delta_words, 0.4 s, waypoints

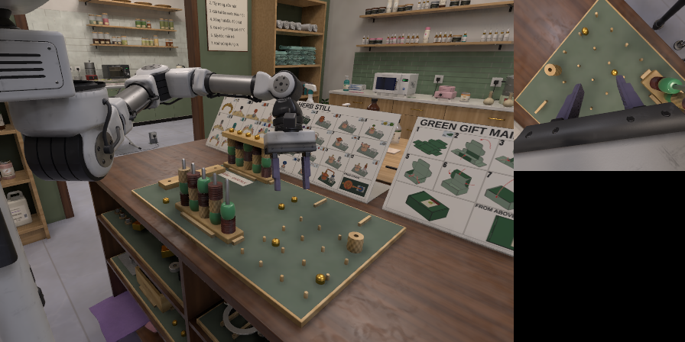R 82 271 618, 6 92 -39, -99 0 -17, 56. Base. Camera 431, 0 36 93, 100 -1 0

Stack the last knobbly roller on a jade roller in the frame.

R right 148 down 70 near 35 tipnear 7 cw 16 B500500500
